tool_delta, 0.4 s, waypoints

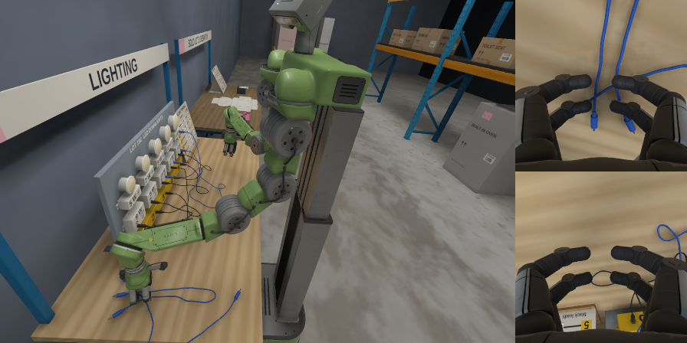R -98 718 1294, 0 100 0, -17 0 -99, 22, tips 18 -19 131, 18 19 131, -18 19 131, -18 -20 131. L -314 836 481, -1 100 6, 29 6 -96, 22, tips 19 19 131, 18 -19 131, -18 -19 131, -18 19 131. Base. Camera 1636, 5 54 84, 100 -10 0

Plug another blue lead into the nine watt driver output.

R500500500500500500499t500500500i500500500m500501500r500500500 L451488502500499501501t500500500i500500500m500500500r500500500 B500500500
